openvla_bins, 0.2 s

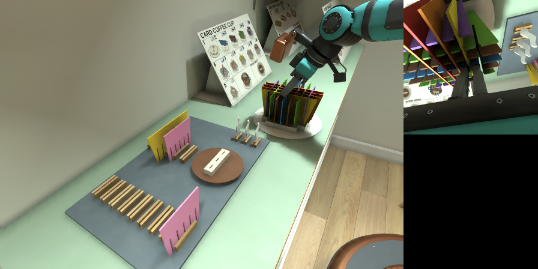R 261 -135 750, -37 57 73, -54 51 -67, 9. Camera 462, -5 -82 -57

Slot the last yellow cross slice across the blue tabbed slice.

124 115 118 128 128 128 22
